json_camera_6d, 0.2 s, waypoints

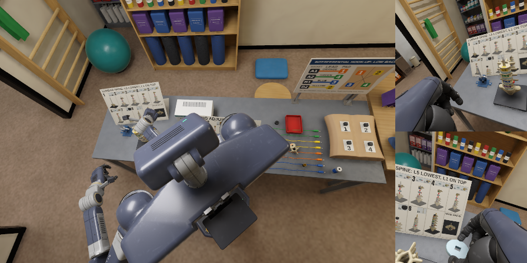R -297 -70 1182, -24 31 92, 21 -91 36, 16, tips 16 24 125, 15 67 125, 7 44 68, -10 41 60, -21 40 55. L -445 213 1032, 23 10 97, 62 75 -23, 30, tips 15 -16 124, 15 -78 125, 7 -43 74, -10 -40 66, -21 -39 59. Base. Camera 1305, -14 -39 -91
{"right": {"position": [-0.297, -0.070, 1.182], "rotation": [-0.948, -0.281, -0.151, 0.212, -0.908, 0.362], "gripper": 0.016, "thumb": [0.016, 0.024, 0.125], "index": [0.015, 0.067, 0.125], "middle": [0.007, 0.044, 0.068], "ring": [-0.010, 0.041, 0.060], "little": [-0.021, 0.040, 0.055]}, "left": {"position": [-0.445, 0.213, 1.032], "rotation": [0.748, -0.654, -0.113, 0.622, 0.750, -0.225], "gripper": 0.030, "thumb": [0.015, -0.016, 0.124], "index": [0.015, -0.078, 0.125], "middle": [0.007, -0.043, 0.074], "ring": [-0.010, -0.040, 0.066], "little": [-0.021, -0.039, 0.059]}, "base": [0.000, 0.000, 0.000]}

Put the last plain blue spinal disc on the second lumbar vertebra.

{"right": {"position": [-0.296, -0.071, 1.182], "rotation": [-0.947, -0.284, -0.150, 0.213, -0.904, 0.369], "gripper": 0.002, "thumb": [0.017, 0.029, 0.124], "index": [0.015, 0.061, 0.124], "middle": [0.007, 0.044, 0.067], "ring": [-0.010, 0.041, 0.060], "little": [-0.021, 0.040, 0.054]}, "left": {"position": [-0.444, 0.211, 1.032], "rotation": [0.749, -0.654, -0.112, 0.621, 0.750, -0.226], "gripper": 0.030, "thumb": [0.016, -0.015, 0.124], "index": [0.015, -0.078, 0.125], "middle": [0.007, -0.043, 0.074], "ring": [-0.010, -0.040, 0.066], "little": [-0.021, -0.039, 0.058]}, "base": [0.003, 0.027, 0.095]}
